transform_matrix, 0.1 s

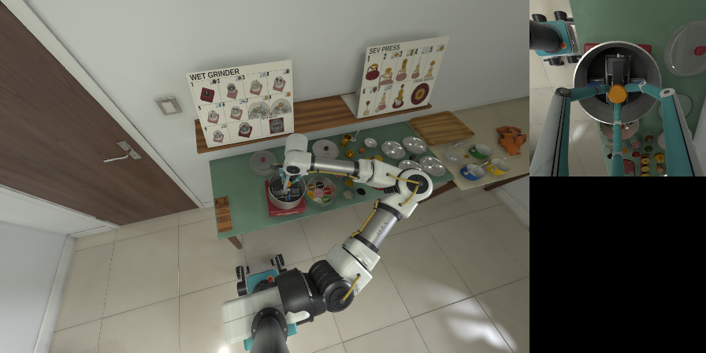R 488 -236 217, 1 0 -100, 81 -59 1, 32, tips 0 -23 199, 20 10 199, -19 11 199. Base. Camera 118 -24 1014, 48 -12 -87, -25 -97 0
matrix: 0.587 0.810 0.007 0.488 0.810 -0.587 0.001 -0.236 0.005 0.005 -1.000 0.217; gripper: 0.032; thumb: 0.000 -0.023 0.199; index: 0.020 0.010 0.199; middle: -0.019 0.011 0.199
base: 0.000 0.000 0.000

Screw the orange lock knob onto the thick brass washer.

matrix: 0.939 0.344 0.005 0.488 0.344 -0.939 -0.002 -0.237 0.004 0.004 -1.000 0.216; gripper: 0.017; thumb: 0.000 -0.007 0.194; index: -0.004 0.000 0.191; middle: 0.002 -0.002 0.191
